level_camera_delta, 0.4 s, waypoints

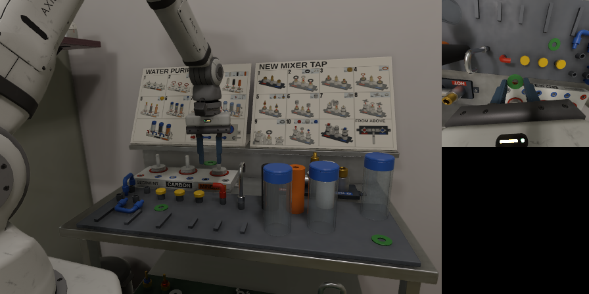R -37 225 741, 0 100 0, -100 0 6, 35. Camera 343, -1 25 97, 100 4 0

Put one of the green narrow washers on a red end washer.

R519505631500522500494
